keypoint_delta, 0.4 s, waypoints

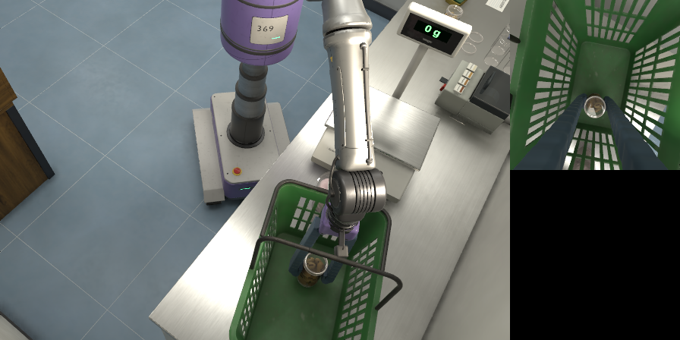R 252 1128 373, -1 100 -4, -97 0 22, 56. Camera 2116, 8 86 51, 100 -9 0

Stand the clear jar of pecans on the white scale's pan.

R501472501495500501504501499
